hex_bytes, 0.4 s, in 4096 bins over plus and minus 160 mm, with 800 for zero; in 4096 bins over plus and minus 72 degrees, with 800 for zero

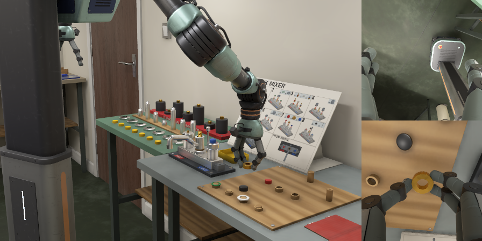R 210 467 1324, 0 100 0, -69 0 73, 23, tips 0 -21 145, 12 20 146, -12 18 146. L -474 209 1869, 0 100 0, 87 0 -50, 126, tips 0 75 145, 12 -74 147, -12 -74 147. Base. Camera 531, 0 24 97, 100 0 0

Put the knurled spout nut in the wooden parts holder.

8316549FC7FD8008F8EFA800800800800800800800800800800800800800800800000800800800800800800800800800800800800
